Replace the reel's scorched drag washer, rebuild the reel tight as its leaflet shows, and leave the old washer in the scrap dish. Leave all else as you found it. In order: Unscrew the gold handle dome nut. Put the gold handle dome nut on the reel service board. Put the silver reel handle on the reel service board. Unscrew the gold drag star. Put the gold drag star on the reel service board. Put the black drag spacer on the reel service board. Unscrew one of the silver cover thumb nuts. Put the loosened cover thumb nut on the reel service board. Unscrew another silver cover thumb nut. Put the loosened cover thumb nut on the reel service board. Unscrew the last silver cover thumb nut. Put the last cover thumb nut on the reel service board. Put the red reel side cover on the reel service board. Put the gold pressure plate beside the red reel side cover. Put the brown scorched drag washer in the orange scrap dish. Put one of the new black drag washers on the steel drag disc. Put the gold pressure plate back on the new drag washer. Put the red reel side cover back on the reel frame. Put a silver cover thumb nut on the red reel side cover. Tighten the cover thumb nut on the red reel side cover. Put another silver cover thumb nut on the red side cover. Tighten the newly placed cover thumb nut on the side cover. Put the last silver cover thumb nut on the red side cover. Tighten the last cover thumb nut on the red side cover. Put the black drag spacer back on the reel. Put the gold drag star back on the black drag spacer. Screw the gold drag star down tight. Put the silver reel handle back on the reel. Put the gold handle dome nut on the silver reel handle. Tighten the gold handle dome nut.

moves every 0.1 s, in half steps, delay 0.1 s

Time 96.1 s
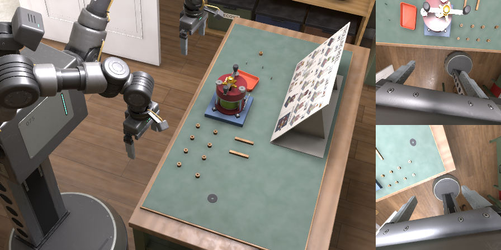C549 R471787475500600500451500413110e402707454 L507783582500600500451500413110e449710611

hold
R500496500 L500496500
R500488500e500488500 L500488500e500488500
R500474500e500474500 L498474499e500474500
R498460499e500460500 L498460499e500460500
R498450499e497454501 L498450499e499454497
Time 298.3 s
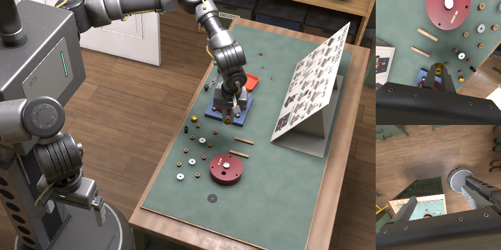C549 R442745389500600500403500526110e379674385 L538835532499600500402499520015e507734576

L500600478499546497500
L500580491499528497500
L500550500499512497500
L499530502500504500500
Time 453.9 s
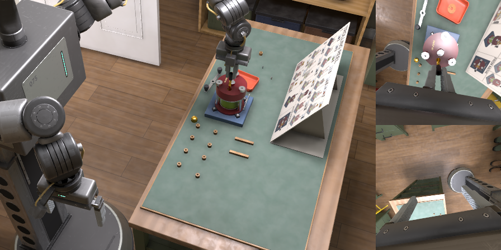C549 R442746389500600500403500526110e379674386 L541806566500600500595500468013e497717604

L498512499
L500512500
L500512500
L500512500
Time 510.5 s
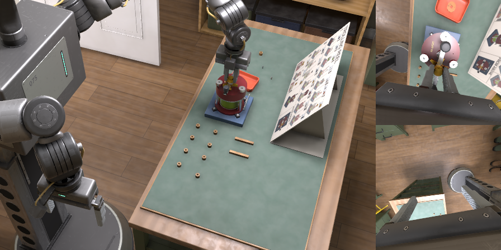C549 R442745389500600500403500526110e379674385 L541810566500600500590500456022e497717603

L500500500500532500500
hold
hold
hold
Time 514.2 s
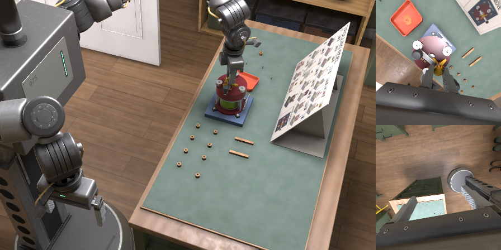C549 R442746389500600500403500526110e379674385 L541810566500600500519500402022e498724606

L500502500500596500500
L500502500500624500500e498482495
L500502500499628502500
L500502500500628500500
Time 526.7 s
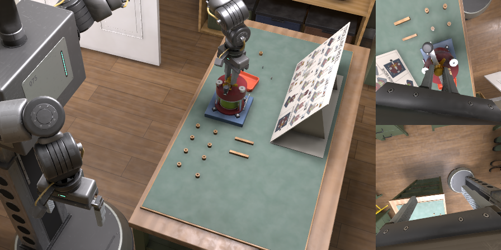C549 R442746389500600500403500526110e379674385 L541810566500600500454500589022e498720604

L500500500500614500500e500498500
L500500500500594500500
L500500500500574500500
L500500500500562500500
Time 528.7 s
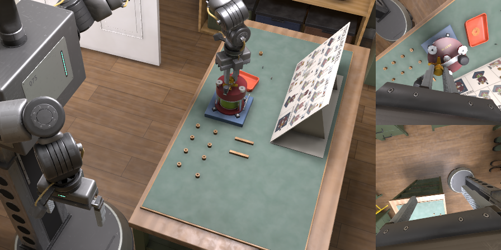C549 R442746389500600500403500526110e379674385 L541810566500600500591500541022e498720604

L500500500500546500500
L500500500500544500500
L500500500500530500500
hold
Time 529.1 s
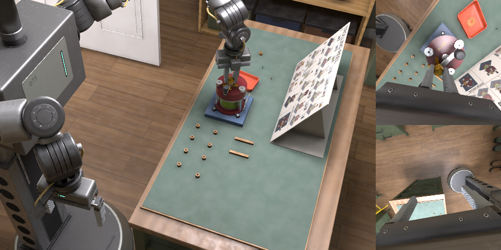C549 R442746389500600500403500526110e379674385 L541810566500600500599500516022e498719604

hold
hold
L500500500500502500511
hold
hold
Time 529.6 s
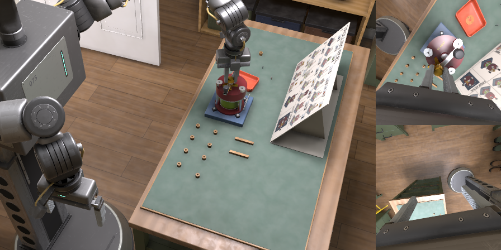C549 R442746389500600500403500526110e379674385 L541810566500600500599500513029e498719604

hold
L500488500
L500468500
L498444499500500500511
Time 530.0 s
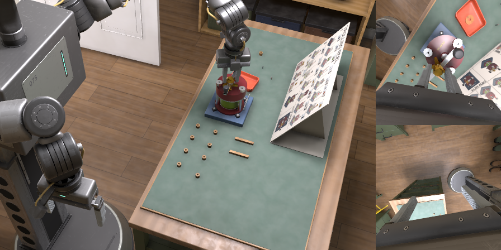C549 R442746389500600500403500526110e379674385 L541810566500600500599500512033e498719604

L494426499
L480412495500500500522e479446503
L461402488
L442410481500500500512
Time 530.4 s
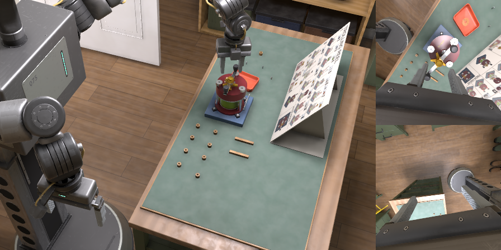C549 R442746389500600500403500526110e379674385 L539796565500600500599500512058e495711605

L433430479e467448513
L437462479e473458509
L454492485
L473508491
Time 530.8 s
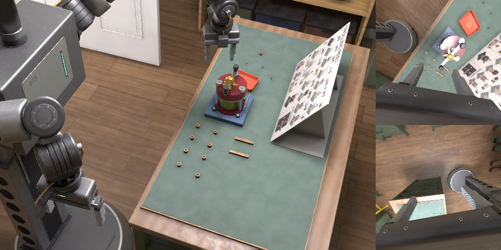C549 R442745389500600500403500526110e379674385 L526782561501600500599499512070e488700608

hold
hold
L500500500
hold
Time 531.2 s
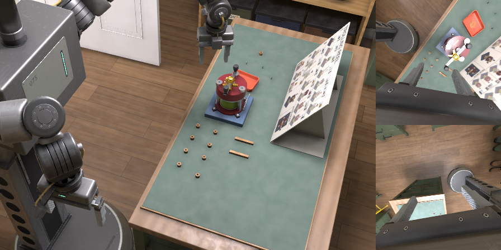C549 R442746389500600500403500526110e379674385 L524783560500600500599500512070e488701608

hold
hold
hold
hold
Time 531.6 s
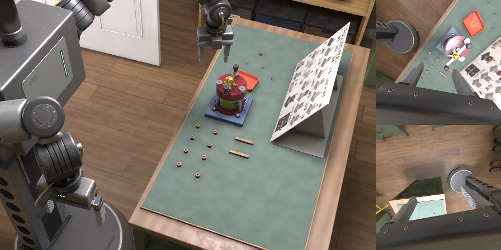C549 R442746389500600500403500526110e379674385 L524783560500600500599500512070e488701608

hold
hold
hold
hold
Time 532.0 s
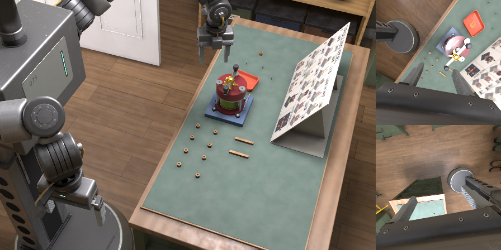C549 R442746389500600500403500526110e379674385 L524783560500600500599500512070e488701608

hold
hold
hold
hold
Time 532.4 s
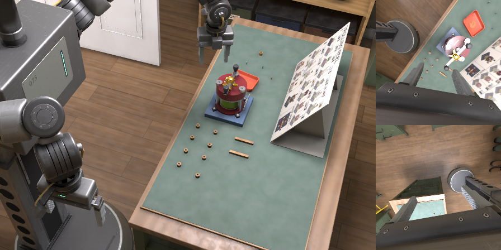C549 R442746389500600500403500526110e379674385 L524783560500600500599500512070e488701608

done
